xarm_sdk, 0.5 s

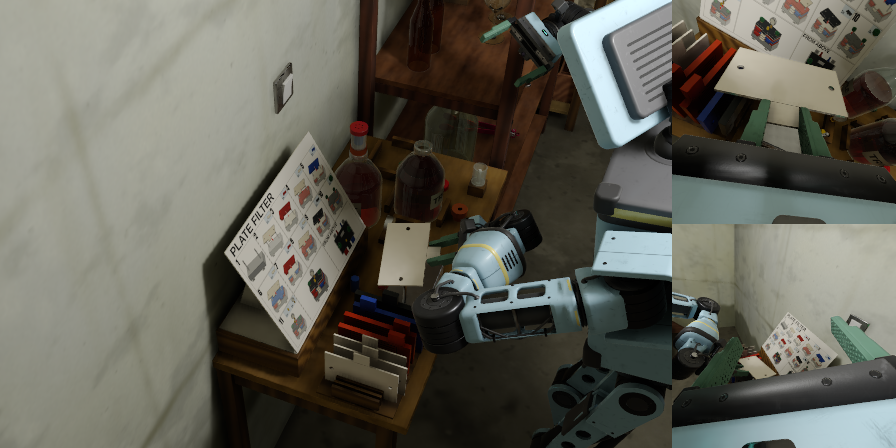R 393 -169 578, 47 88 -7, 81 -40 43, 110. L 415 87 221, 81 13 -57, 27 -95 17, 35. Base. Camera 67 1290 1544, 31 -64 -71, -90 -44 0
right.set_servo_cartesian([393.2, -169.4, 577.8, 99.4, -64.2, 143.6])
right.set_gripper_position(850)
left.set_servo_cartesian([415.0, 87.5, 220.7, 163.5, -53.4, 29.5])
left.set_gripper_position(270)
base.move(0.0, 0.0, 0.0)

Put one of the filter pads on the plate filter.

right.set_servo_cartesian([393.1, -169.5, 577.8, 99.3, -64.2, 143.7])
left.set_servo_cartesian([406.1, 32.5, 200.8, 178.5, -66.1, 5.8])
left.set_gripper_position(233)
